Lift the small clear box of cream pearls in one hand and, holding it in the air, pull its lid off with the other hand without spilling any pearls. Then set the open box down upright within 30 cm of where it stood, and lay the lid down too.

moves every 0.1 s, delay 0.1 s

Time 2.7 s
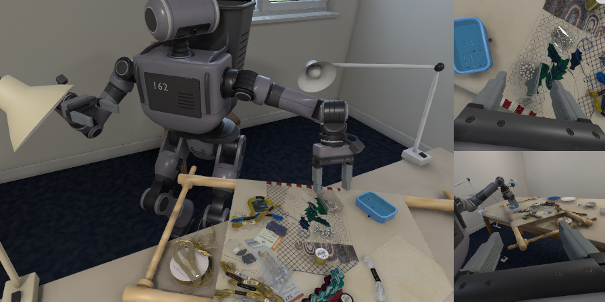C533 R407596449588507454454496411094e354646524 L573634402505594466401500485060e588612484

L501516498
L500509499
L500503500
hold
L500499500500500500460
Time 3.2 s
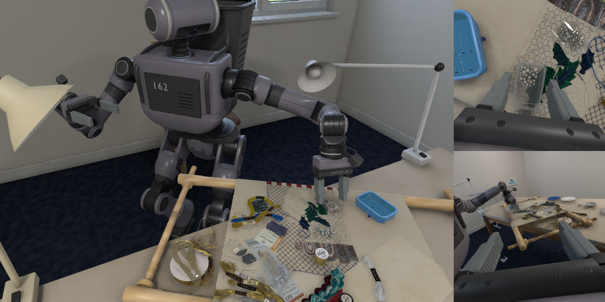C533 R407596449588507454454496411094e354646524 L573640401505594466401500486060e588613485

L500500500500500500460
L500500500500500500460
hold
L500500500500500500490
L500500500500500500490
L500500500500500500490
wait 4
R505502499500499500500 L500489500
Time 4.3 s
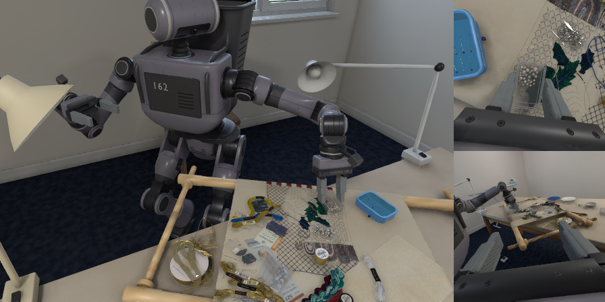C533 R407596449588507454454496411094e354646524 L573640401505594466401500486045e588613485

R511504498 L499477500
R517505497500498499500 L494465501
R521507496500497499500 L487460503500502501500
R526508494500497498500 L475462507500504500500
R529509494500497498500 L463470511500505500500
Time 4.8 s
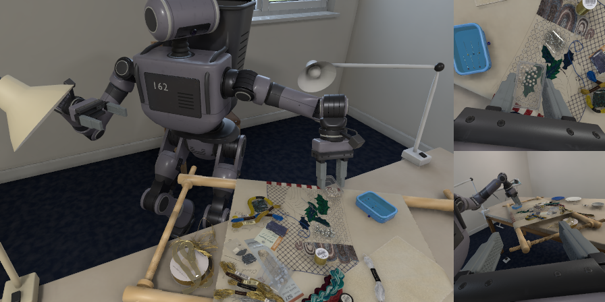C533 R417599447590505457458497410094e358648521 L567623403504594466401500488045e588608480

R531510494501496498500 L455480513500506500500
R531511494501496499500 L451487514501506501500
R531511494500496499500 L450491515501506501500
R530510494500496498500 L449492515500507501500
R531510494500497498500 L449492515500507501500
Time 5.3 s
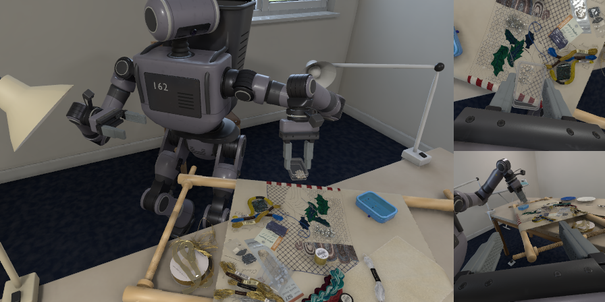C533 R432604444593503464464498407094e364651516 L545616410501594466400500498045e588602474

R531510493500497499500e520507490 L449491515500507501500
R532509494500496499500 L448491516500507501500
R531508493501497499500 L449491515501507501500
R531508493500498499500 L449491515501507501500e484460477
R532507493500498499500 L448491515500507501500e479460476
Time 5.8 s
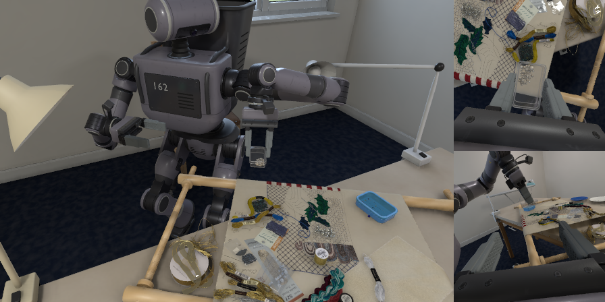C533 R449609441595501469469500405094e375654511 L519611418497594466401501510045e584584465

R532505492500498499500 L448492516500507501500e474460476
R531503492 L449491515500507501500
R529502493500499500500 L449491515500507501500
R526501493 L451491514500507501500
R520501494 L458492512501506501500e468473486
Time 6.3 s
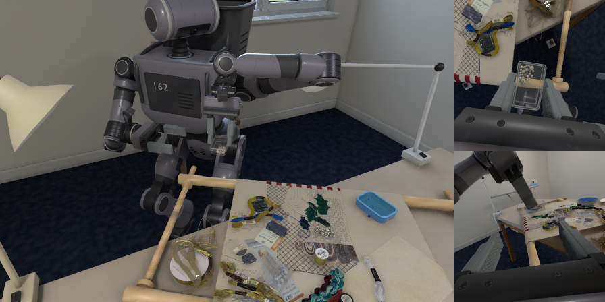C533 R465611436596500473473500404094e385653505 L492607427493594467403501522045e570562453

R516500495 L467494509501504501500e473482488
R509500497 L481497505500502501500
hold
L499500500500501501500
R500500500
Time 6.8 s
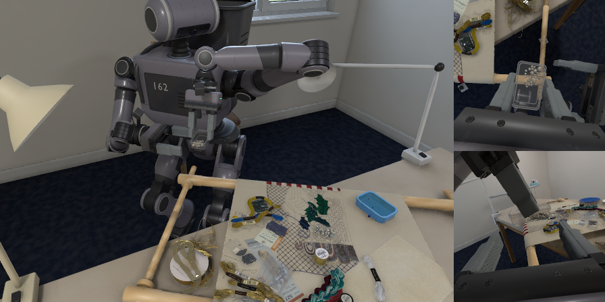C533 R471611435596500473473500404094e389653502 L481605430491594467404500527045e558553448

hold
hold
hold
hold
hold
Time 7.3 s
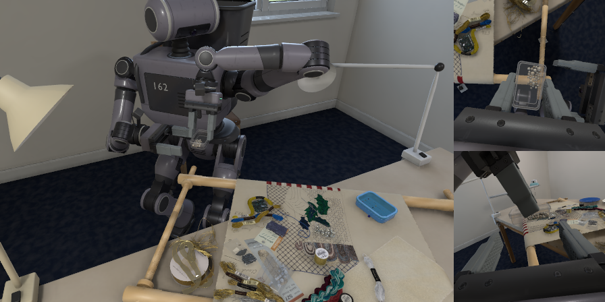C533 R471611435596500472472500404094e389653502 L481605430490594468404500528045e559554448

hold
hold
hold
hold
hold
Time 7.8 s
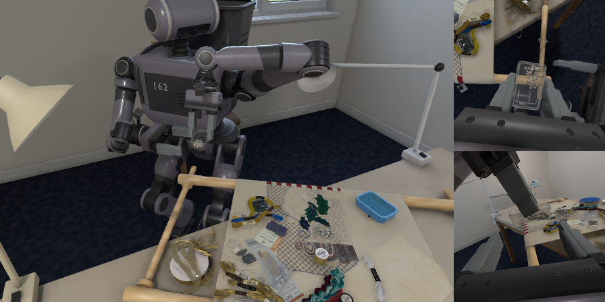C533 R471611435596500472472500404094e389653502 L481605430490594468404500528045e559554448

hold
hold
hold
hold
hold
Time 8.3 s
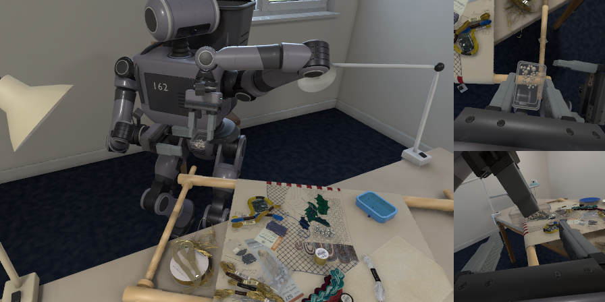C533 R471611435596500472472500404094e389653502 L481605430490594468404500528045e559554448

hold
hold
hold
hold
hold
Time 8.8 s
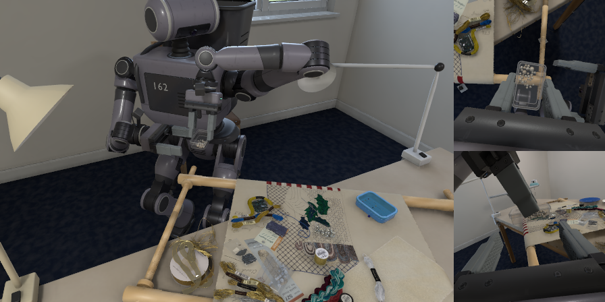C533 R471611435596500472472500404094e389653502 L481605430490594468404500528045e559554448

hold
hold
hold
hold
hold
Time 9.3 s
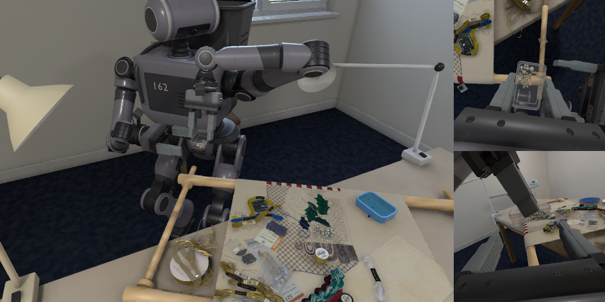C533 R471611435596500472472500404094e389653502 L481605430490594468404500528045e559554448

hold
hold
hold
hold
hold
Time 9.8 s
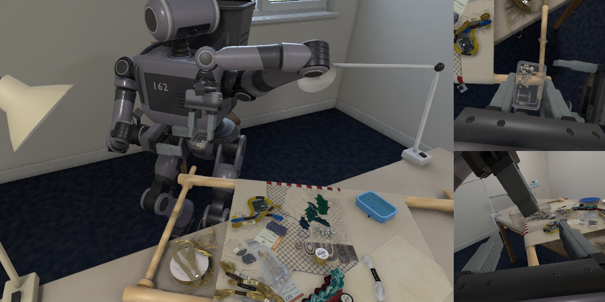C533 R471611435596500472472500404094e389653502 L481605430490594468404500528045e559554448

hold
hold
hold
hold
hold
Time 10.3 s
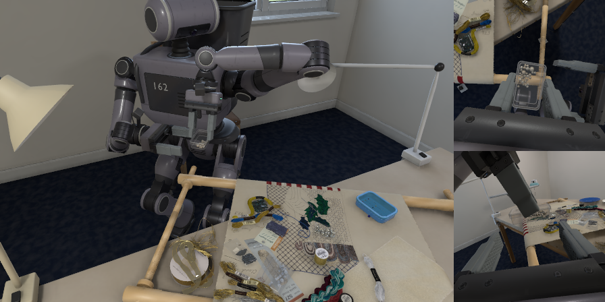C533 R471611435596500472472500404094e389653502 L481605430490594468404500528045e559554448

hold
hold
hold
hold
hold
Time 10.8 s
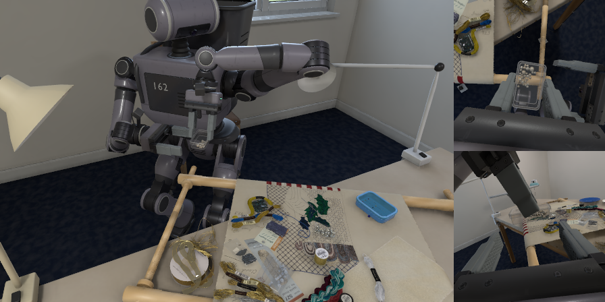C533 R471611435596500472472500404094e389653502 L481605430490594468404500528045e559554448

R501500499
R507498496
R515497493
R522497491
R526498490
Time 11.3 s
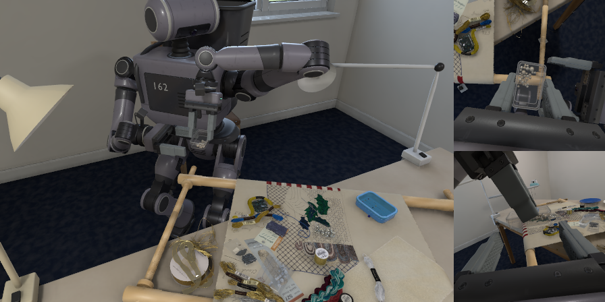C533 R475610433596500472472500404094e391652500 L481605430490594468404500528045e559554448

R528499490e522495490
R527500492
R523500494
R516499495e506494493
R508500497e500495496
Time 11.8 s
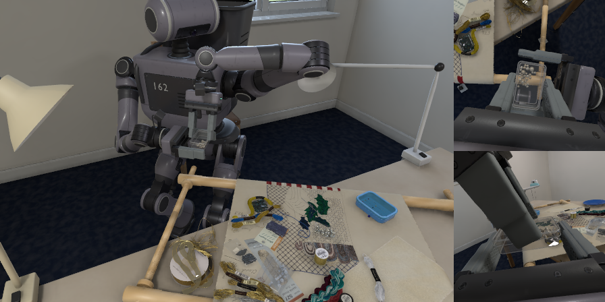C533 R488610428596500473473500404094e401649495 L481605430490594468404500528045e559554448

Re498498499
hold
R500500500500500500460
R500500500500500500460
R500500500500500500460
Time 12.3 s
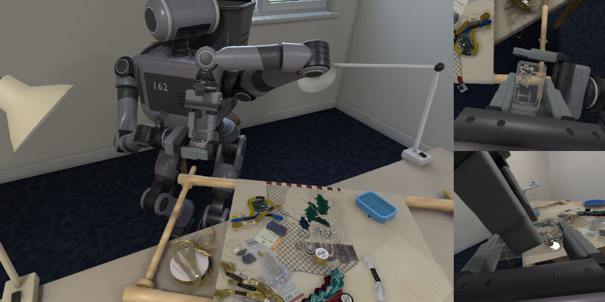C533 R490610428596500472472500404094e401647494 L481605430490594468404500528045e559554448

hold
R500500500500500500460
R500500500500500500490
R500500500500500500490
R500500500500500500490
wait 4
L500498500
L500496500
L500493500
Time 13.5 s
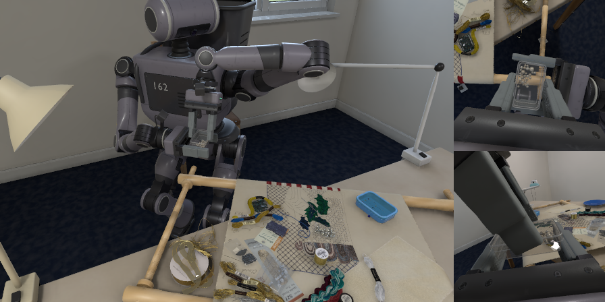C533 R490609428596500473473500404075e401647494 L481605430490594468404500528045e559554448

L500491500
L500491501
L500491500
L500489500
L500488500
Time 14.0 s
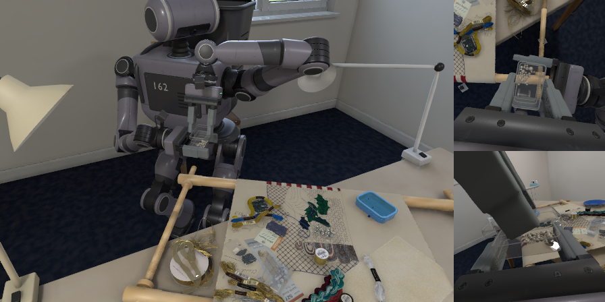C533 R490610428596500473473500404075e401647494 L481600430490594468404500528045e559552449

L500492500
hold
hold
L510499497500499500500
L522497494500498500500
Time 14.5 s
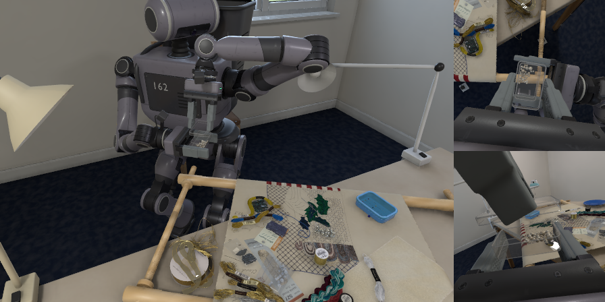C533 R490610428596500473473500404075e401647494 L481597430490594468404500528045e559551450

L535495490500498500500e528522510
L543495488500497500500e532529512
L549498486500497500500e532534515
L551502486500496499500
L551508486500496499500
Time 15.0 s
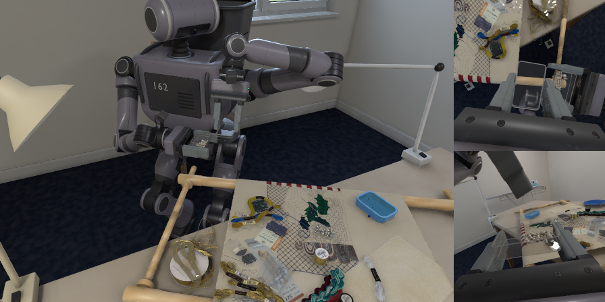C533 R490610428596500473473500404075e401647494 L502596424491594467403499523045e573563456

L550512486500496499500
L551516486500496499500
L550518486500495499500
L550520487500495499500
L549520487499495499500
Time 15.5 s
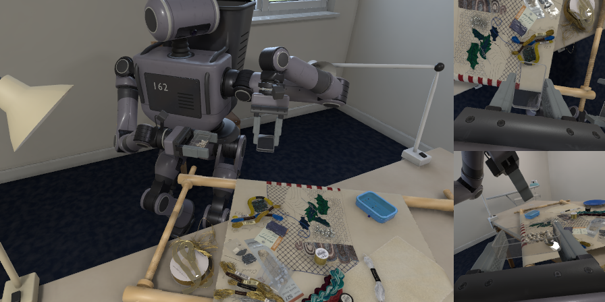C533 R490610428596500473473500404075e401647494 L528603416494594467401499516045e585585466

L549520487499495499500
L549519486500495499500e504527518
L549519486500496499500
L549520487500496499500
L548523487500495499500
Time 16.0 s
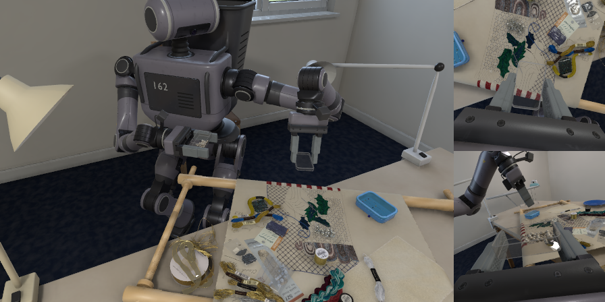C533 R490610428596500473473500404075e401647494 L554613409496594466400499508045e588603476

L545526488500495499500
L537534490
L527542492499498499500
L516545495
L507541499500499499500e499512515
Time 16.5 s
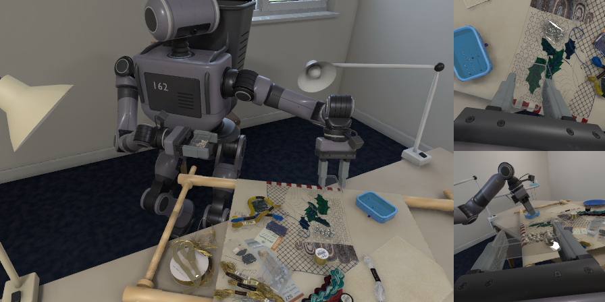C533 R490610428596500473473500404075e401647494 L573631404499594466400500502045e588613483

L502532500e500507512
L500522500
L499510500
hold
R500500500 L500502500
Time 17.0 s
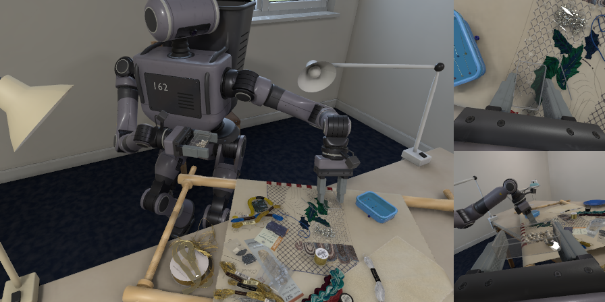C533 R490610428596500473473500404075e401647494 L574643404500594466400500502045e587617489

hold
hold
L500500499500500500515
hold
hold
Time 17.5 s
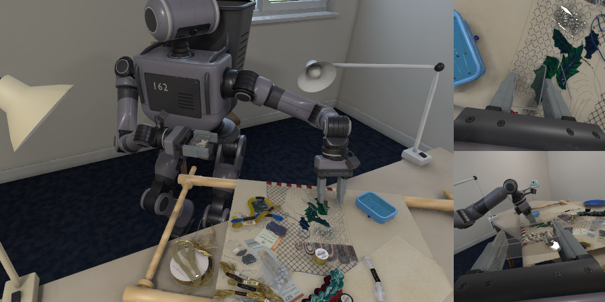C533 R490610428596500473473500404075e401647494 L574643404499594466400500502045e587618489

L500501500
L500499500
L500489500
L499476500
L496462501
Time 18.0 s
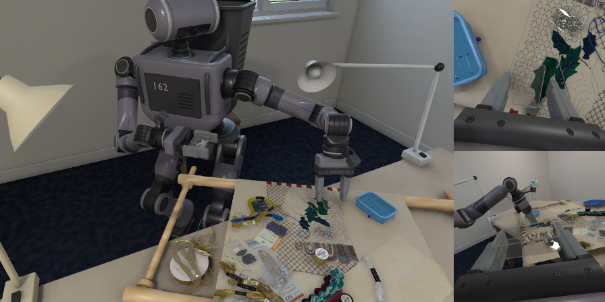C533 R490610428596500473473500404075e401647494 L574640404499594466400500502060e588617488

L492454501
L481453504500502500500
L469457508500503500500
L458466511500504500500
L452474513500504501500
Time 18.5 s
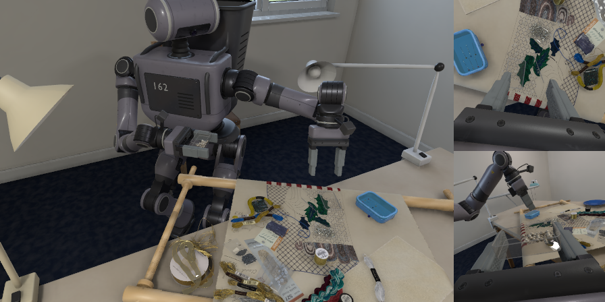C533 R490610428596500473473500404075e401647494 L564618406499594466400500505060e588609480

L449479514500504501500
L448480514500505501500
L448480513500505500500
L449480513500505501500
L448480514501505501500
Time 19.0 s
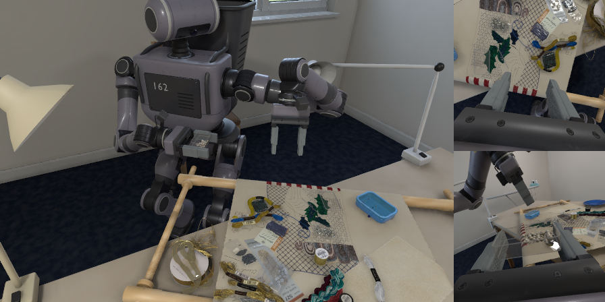C533 R490610428596500473473500404075e401647494 L537606414497594466401501513060e587597471

L448480514501505501500
L448481514500504501500e484456480
L447483514500504501500e480457480
L445487514500505501500e475457480
L445491514500505501500e470458482
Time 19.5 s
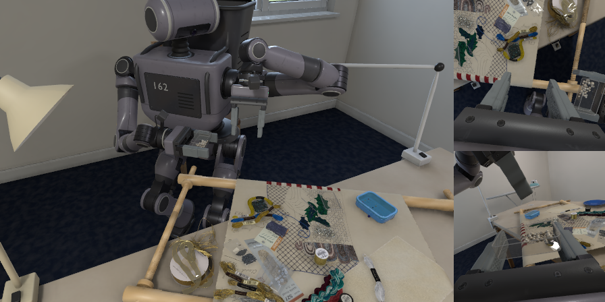C533 R490610428596500473473500404075e401647494 L510597422494594467402501520060e580573461

L445496515500504501500e467461482
L447501514500504501500
L454503512
L465503509500502501500
L479502505500502502500
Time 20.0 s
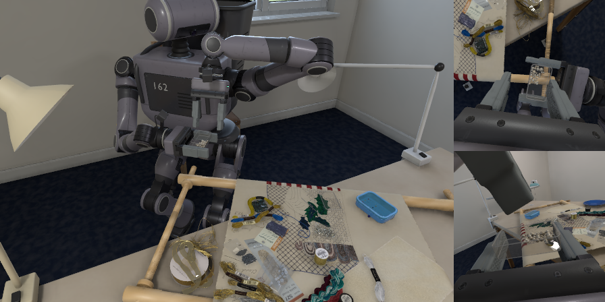C533 R490610428596500473473500404075e401647494 L485596430492594467404501526060e562553452

hold
hold
hold
L500506499501500500497
L500513499
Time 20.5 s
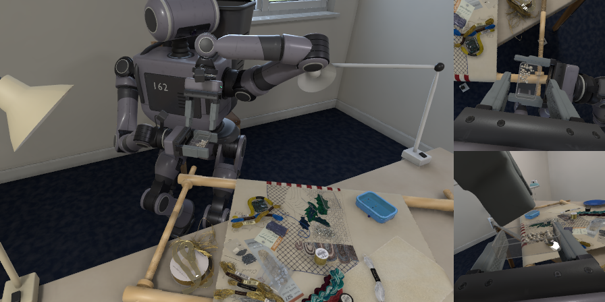C533 R490610428596500473473500404075e401647494 L481597430490594467404500528060e559550451

L500519499
L500520500e500507494
L500517500e499507494
L500512500
L500507500
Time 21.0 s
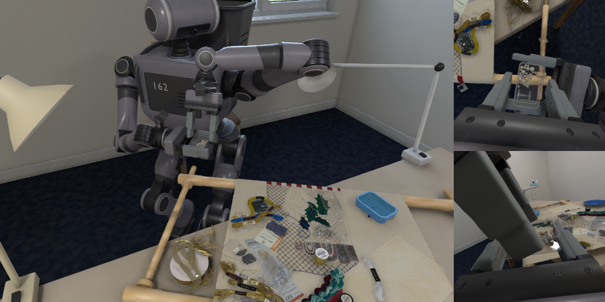C533 R490610428596500473473500404075e401647494 L481606430491594468404500527057e559553449

hold
hold
L500499500500500500493
hold
hold
L500500500500500500493
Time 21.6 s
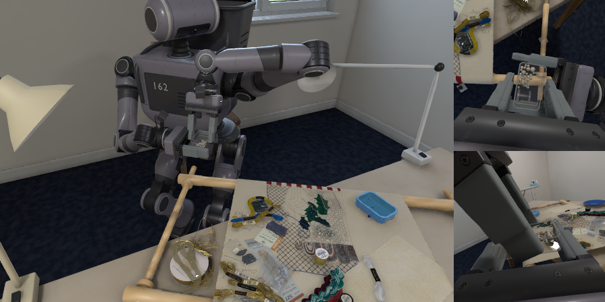C533 R490610428596500473473500404075e401647494 L481607430491594468404500527050e559554448

hold
L500500500500500500493
hold
hold
hold
L500500500500500499493
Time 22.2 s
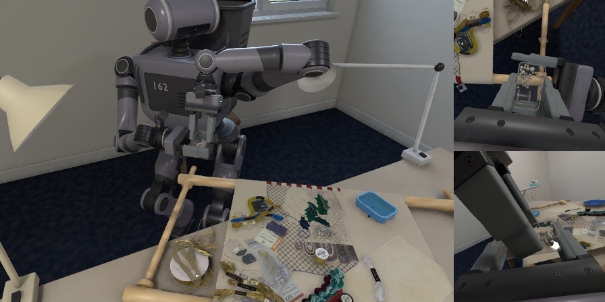C533 R490610428596500473473500404075e401647494 L481607430490594468404499527041e559554448

L500500500500500499504
hold
L500500500500500500500
hold
R500500500500500500500
hold
hold
R500500500500500500519
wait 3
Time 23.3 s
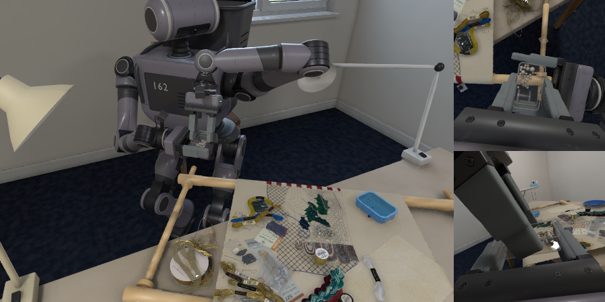C533 R490610428596500473473500404076e401647494 L481607430491594468404500527041e559553448

hold
hold
R495500501 L501495500
R487500504 L503486499
R478500506 L512482496
R472500508 L526484492500499500500
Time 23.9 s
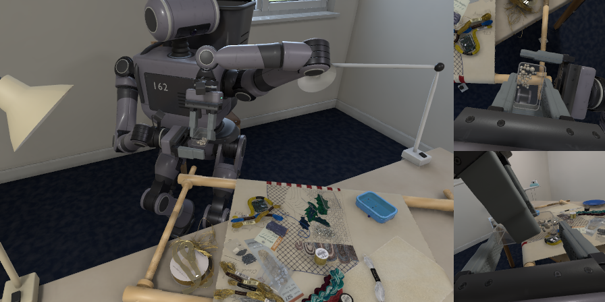C533 R486610429596500472472500404094e399648494 L482603430491594468404500528041e559553449

R469500509 L539491488e531525513
R468500510 L546498486500498500500e535534515
R467500509 L549507485e533539517
R468500509 L549513485499498499500e530542518
R472500507 L548518485499498498500
